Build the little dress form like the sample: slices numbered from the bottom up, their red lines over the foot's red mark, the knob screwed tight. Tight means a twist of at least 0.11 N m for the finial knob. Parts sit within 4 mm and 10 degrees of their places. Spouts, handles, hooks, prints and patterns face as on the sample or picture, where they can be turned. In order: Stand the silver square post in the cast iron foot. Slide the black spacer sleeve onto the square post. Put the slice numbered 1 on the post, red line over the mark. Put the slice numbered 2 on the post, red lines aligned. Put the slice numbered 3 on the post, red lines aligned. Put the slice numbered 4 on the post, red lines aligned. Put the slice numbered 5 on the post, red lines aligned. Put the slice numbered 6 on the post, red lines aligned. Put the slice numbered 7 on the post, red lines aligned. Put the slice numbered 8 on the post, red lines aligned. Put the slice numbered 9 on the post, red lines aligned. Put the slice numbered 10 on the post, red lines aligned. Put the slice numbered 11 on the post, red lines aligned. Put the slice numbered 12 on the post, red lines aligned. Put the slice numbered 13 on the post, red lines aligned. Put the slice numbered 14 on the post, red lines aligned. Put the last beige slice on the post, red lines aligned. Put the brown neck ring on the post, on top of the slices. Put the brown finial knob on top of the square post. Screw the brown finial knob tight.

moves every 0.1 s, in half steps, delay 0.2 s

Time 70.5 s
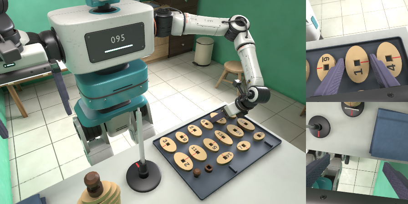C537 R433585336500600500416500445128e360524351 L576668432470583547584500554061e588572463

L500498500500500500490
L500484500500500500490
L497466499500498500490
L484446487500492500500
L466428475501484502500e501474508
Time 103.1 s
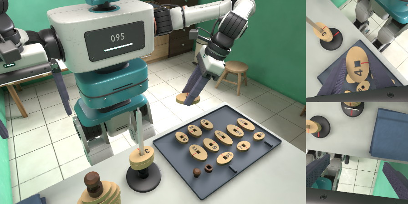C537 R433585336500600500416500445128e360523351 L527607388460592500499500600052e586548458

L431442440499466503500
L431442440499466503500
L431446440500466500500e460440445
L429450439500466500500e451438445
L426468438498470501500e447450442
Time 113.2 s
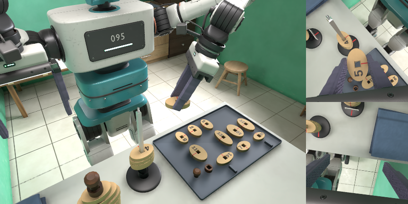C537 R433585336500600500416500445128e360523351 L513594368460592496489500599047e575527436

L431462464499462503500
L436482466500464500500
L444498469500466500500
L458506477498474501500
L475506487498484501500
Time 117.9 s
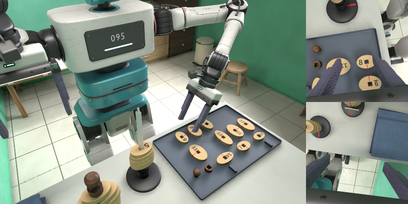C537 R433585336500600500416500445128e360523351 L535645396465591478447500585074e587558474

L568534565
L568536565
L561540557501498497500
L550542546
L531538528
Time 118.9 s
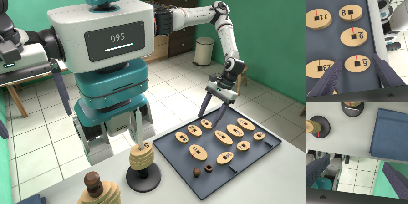C537 R433585336500600500416500445128e360523351 L560663420466591478446500584074e577566501

hold
L499510498
L498522496
L499528498
L500526500
L500516500
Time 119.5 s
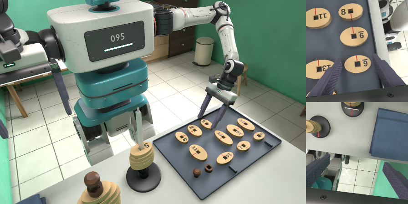C537 R433585336500600500416500445128e360523351 L560665419466591478446500584074e578566499

hold
hold
L502498499500502500460
L502498499500502500460
L500500500500500500460
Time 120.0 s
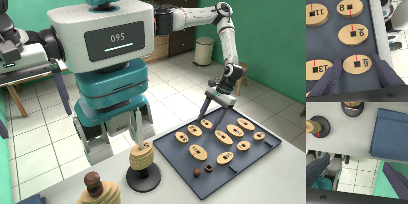C537 R433585336500600500416500445128e360523351 L560669419466591478446500584074e579566497

hold
L500500500500500500490
L500500500500500500490
L500498500500500500490
L500486500
L499468498
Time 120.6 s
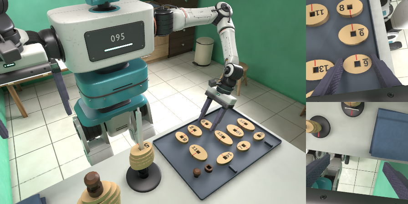C537 R433585336500600500416500445128e360523351 L560669419465591478446500584067e579566497

L490446487500508500500
L481430471500516500500
L472426453500526500500
L464430439500534500500
L461434434501536502500
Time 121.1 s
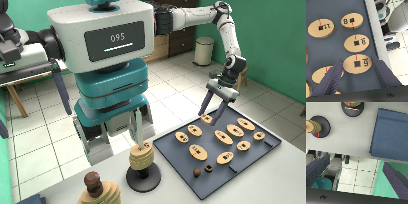C537 R433585336500600500416500445128e360523351 L557655415464591481453500589067e579565498

L461434434501534502500
L459434435500534500500
L457434438500536500500
L455432439498536501500
L452432442498534501500
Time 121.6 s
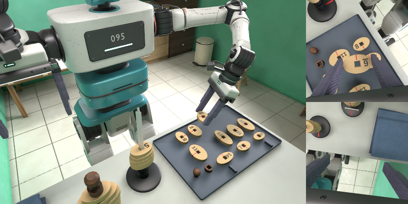C537 R433585336500600500416500445128e360523351 L546636397460592495486499599067e587560475

L450432447500534500500
L445432452500534500500
L440434456499534503500
L439432458499532503500
L436432462500532500500
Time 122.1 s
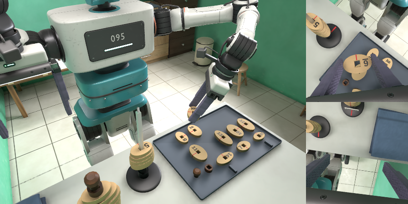C537 R433585336500600500416500445128e360523351 L532617382461592508520500598067e586551449

L431434466500532500500e460462421
L429434471500532500500e454460426
L430434473500530500500e448464428
L429434471498530501500e443468431
L431436470498532501500e435468432
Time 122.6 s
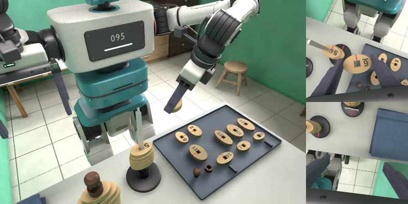C537 R433585336500600500416500445128e360523351 L514599372465591521549499587067e576542425

L433448470500532500500
L437462468501534502500
L447484466501534502500
L457502466498532501500
L471508473498524501500
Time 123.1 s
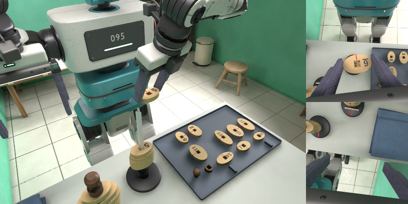C537 R433585336500600500416500445128e360523351 L494584362474591532576500564067e553535403

L482504484500514500500
L492502492
hold
L500502500498500501500
hold
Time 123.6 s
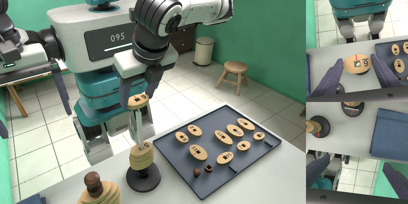C537 R433585336500600500416500445128e360523351 L490585358478591535584500554067e545536397

hold
L501510497
L501522497
L501530497
L500534500
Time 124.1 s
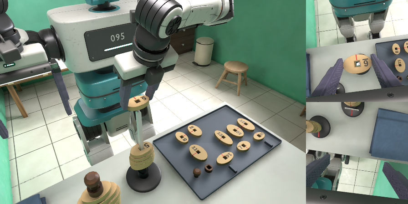C537 R433585336500600500416500445128e360523351 L490587358478591534584500554067e545536397

L500546500e509514501
L500560500
L500576500
L499590498
L501596497
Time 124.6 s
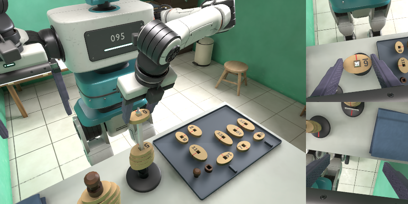C537 R433585336500600500416500445128e360523351 L490600358478591534584500554067e547541396

L500594500
L500584500e502536495
L502570499
L500550500
L500528500499500498510
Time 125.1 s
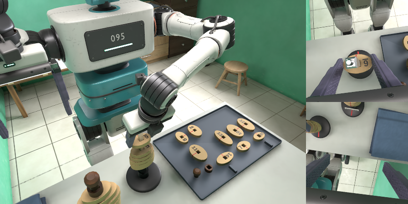C537 R433585336500600500416500445128e360523351 L490627358478591534584500554067e549556394

L500512500499500498509
hold
hold
hold
hold
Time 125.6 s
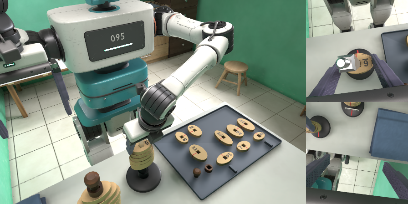C537 R433585336500600500416500445128e360523351 L490631358478591534584500554076e549557394

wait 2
L503484497
L505464491500498500500
L504440494500486500500
L501422497501474502500
L502412499501468502500
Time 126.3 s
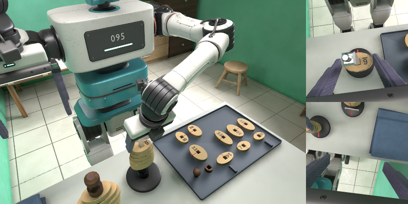C537 R433585336500600500416500445128e360523351 L490623356477592533581500558076e550554395

L500412500500464500500e522448526
L500412500500462500500e521448528
L500412500500462500500e517448530
L502414499502464499500
L504418500503464501496
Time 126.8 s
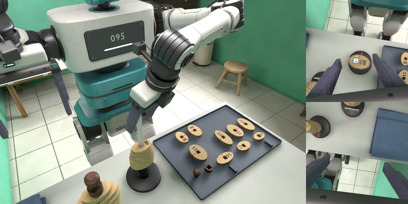C537 R433585336500600500416500445128e360523351 L491599356467592523557500582076e556540403

L510440502501462502500
L518468506500462500500
L528498510500464500500
L533522512500464500500
L538532512500464500500
